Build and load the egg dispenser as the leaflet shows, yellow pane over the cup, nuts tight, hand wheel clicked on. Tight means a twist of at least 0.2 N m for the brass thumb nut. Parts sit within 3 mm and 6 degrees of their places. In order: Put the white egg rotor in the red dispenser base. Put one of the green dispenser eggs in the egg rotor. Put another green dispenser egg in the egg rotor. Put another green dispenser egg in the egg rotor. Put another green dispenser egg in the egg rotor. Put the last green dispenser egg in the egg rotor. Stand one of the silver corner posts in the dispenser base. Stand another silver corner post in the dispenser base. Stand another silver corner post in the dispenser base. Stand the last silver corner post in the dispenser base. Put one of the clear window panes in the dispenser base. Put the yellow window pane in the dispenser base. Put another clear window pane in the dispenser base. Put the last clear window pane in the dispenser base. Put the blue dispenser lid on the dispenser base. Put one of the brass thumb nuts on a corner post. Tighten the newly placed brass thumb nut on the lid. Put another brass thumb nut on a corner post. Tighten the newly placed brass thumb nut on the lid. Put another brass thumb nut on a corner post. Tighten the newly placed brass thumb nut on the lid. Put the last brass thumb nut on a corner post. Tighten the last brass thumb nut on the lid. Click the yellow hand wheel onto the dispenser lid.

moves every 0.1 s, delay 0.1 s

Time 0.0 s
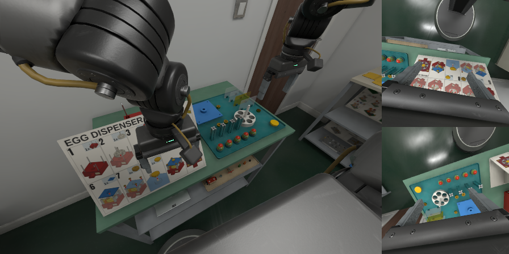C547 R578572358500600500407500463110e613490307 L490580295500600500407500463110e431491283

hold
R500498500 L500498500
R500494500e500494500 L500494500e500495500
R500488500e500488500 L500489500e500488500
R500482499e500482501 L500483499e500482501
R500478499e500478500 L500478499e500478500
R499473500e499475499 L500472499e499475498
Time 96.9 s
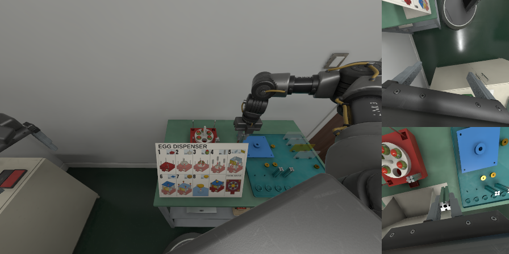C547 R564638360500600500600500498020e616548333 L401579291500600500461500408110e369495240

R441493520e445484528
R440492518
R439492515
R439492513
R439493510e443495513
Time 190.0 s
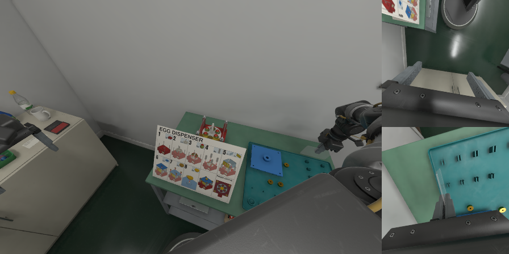C547 R673661355499600500465500406002e637563312 L401580291500600500461500408110e369495240

R451485531
R449484531e490490515
R449484529e488490515
R448484528e486491516
R448485526
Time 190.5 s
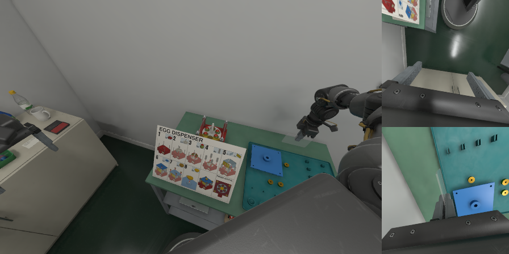C547 R649653371499600500465500406002e633557317 L401580291500600500461500408110e369495240

R448484527
R449484525
R447484525
R447485523
R446485522
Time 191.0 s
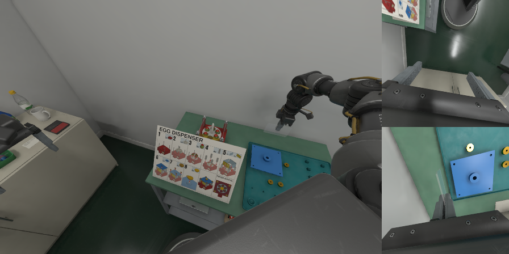C547 R627647382499600500465500406002e625555327 L401580291500600500461500408110e369495240

R446484520e472490522
R446484520e469487522
R445484519e467483523
R445485518e463487521
R444483517e462487520
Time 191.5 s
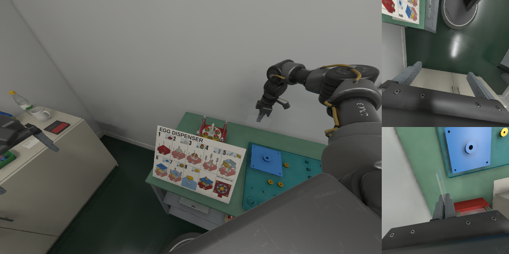C547 R598639394499600500465500406002e610550338 L401581291500600500461500408110e369495240

R445484516e460488519
R444485515e457488517
R444486514e453492516
R442487513e453493514
R442487512
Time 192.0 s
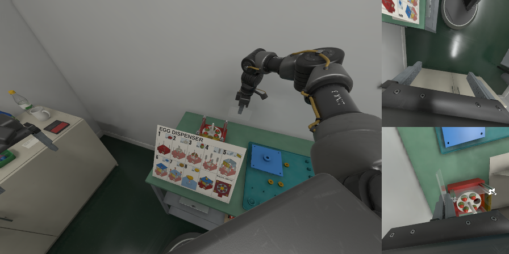C547 R571630402499600500465500406002e590544347 L401580291500600500461500408110e369495240

R442491510
R444496509
R458514507
R475530504
R491532502
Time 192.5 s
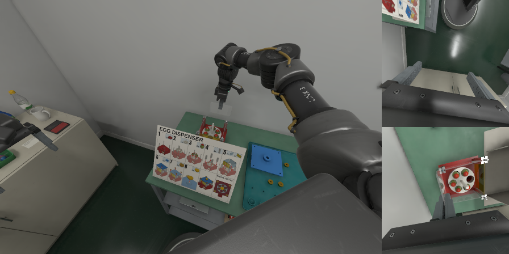C547 R544628407499600500465500406002e566545352 L401580291500600500461500408110e369495240

R499522501
R501511500
hold
hold
hold
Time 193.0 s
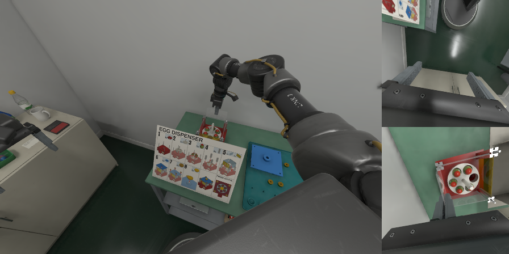C547 R541638408499600500465499406002e561551352 L401580291500600500461500408110e368495240

hold
hold
hold
R501499500
hold
